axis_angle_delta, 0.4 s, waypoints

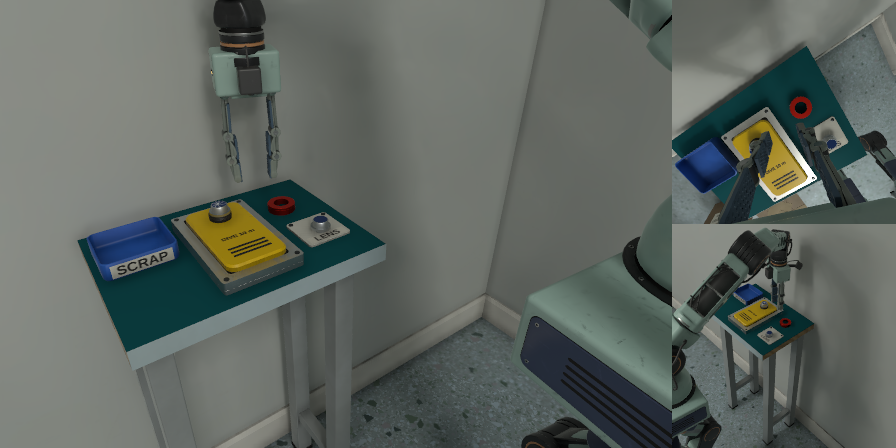R 592 220 100, 0 0 -100, -21 -98 0, 44. Camera -88 455 406, 75 -43 -51, -50 -87 0

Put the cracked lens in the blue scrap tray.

position: -1.6 6.9 -0.3; rotation: -0.82 0.58 -0.03 0.1
